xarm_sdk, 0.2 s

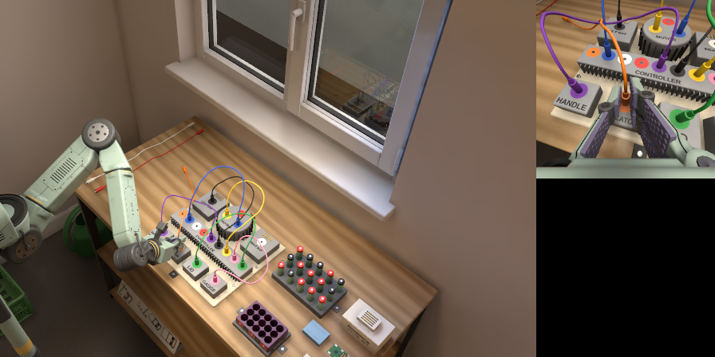R 613 -197 860, 76 22 -61, 28 -96 0, 12. Base. Camera 74 -1058 2170, 52 47 -71, 71 -71 4
arm.set_servo_cartesian([612.6, -197.1, 860.2, 179.6, -52.6, 16.8])
arm.set_gripper_position(82)
base.move(0.0, 0.0, 0.0)

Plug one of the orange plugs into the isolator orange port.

arm.set_servo_cartesian([612.6, -197.1, 850.2, 180.2, -52.0, 16.3])
arm.set_gripper_position(44)
